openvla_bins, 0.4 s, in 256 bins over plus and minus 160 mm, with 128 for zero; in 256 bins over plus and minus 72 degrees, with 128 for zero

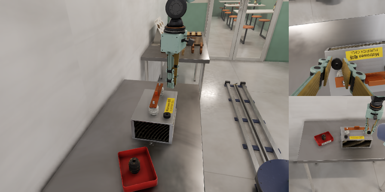R 137 -71 928, 3 86 50, -47 46 -76, 30. Camera 599, -3 -86 -51

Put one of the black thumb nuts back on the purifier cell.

90 110 117 128 127 128 27
